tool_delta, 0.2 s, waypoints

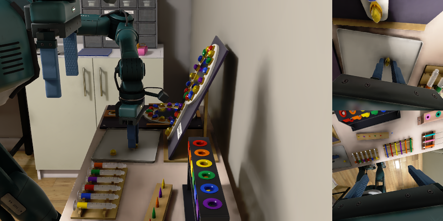R -162 169 590, 0 100 0, 1 0 -100, 110. L -90 466 984, 0 100 0, -16 0 -99, 22. Base. Camera 1290, 0 35 94, 100 -1 0

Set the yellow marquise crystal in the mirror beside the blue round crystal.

R500500500 L500500501499500499478 B500500500
